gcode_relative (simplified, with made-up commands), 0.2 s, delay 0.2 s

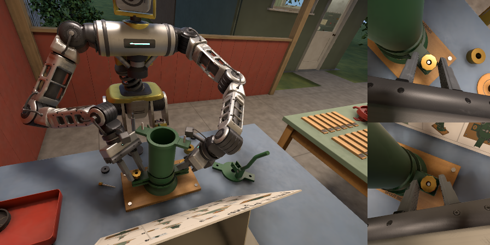R 459 -91 86, 47 33 -82, 56 -83 0, 38. L 464 75 86, -47 -34 -82, -59 81 0, 38. Base. Camera 846 -137 570, -73 36 -58, 37 92 11

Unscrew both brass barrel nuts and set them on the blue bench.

T1 G91 G1 X-0.5 Y0.4 Z0.5 A-0.1 B-0.2 C-0.2 S0.1
T2 G91 G1 X-0.3 Y0.3 Z-0.4 A-0.2 B0.1 C-0.6 S0.0
